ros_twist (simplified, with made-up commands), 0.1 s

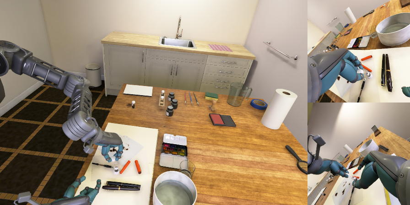R 508 -154 1007, 17 96 -20, 98 -17 -1, 25, tips 14 19 124, 16 75 125, 6 44 74, -10 40 66. L 563 -39 999, 0 -1 -100, -81 -58 0, 12, tips 17 -33 124, 25 -59 126, 6 -60 125, -10 -43 55. Base. Camera 685 -546 1594, 3 85 -53, 100 2 8

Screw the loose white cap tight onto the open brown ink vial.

right_twist: {linear: {x: 0.000, y: 0.000, z: 0.000}, angular: {x: 0.00, y: 0.00, z: 0.00}}
right_gripper: {position: 0.026}
right_thumb: {thumb_x: 0.000, thumb_y: -0.010, thumb_z: 0.005}
right_index: {index_x: 0.000, index_y: 0.016, index_z: 0.005}
right_middle: {middle_x: 0.000, middle_y: -0.001, middle_z: 0.014}
right_ring: {ring_x: 0.000, ring_y: 0.000, ring_z: 0.000}
left_twist: {linear: {x: 0.000, y: 0.000, z: 0.000}, angular: {x: 0.00, y: 0.00, z: 0.00}}
left_gripper: {position: 0.000}
left_thumb: {thumb_x: 0.000, thumb_y: 0.000, thumb_z: 0.000}
left_index: {index_x: 0.000, index_y: 0.000, index_z: 0.000}
left_middle: {middle_x: 0.000, middle_y: 0.000, middle_z: 0.000}
left_ring: {ring_x: 0.000, ring_y: 0.000, ring_z: 0.000}
cmd_vel: {linear: {x: 0.000, y: 0.000}, angular: {z: 0.00}}
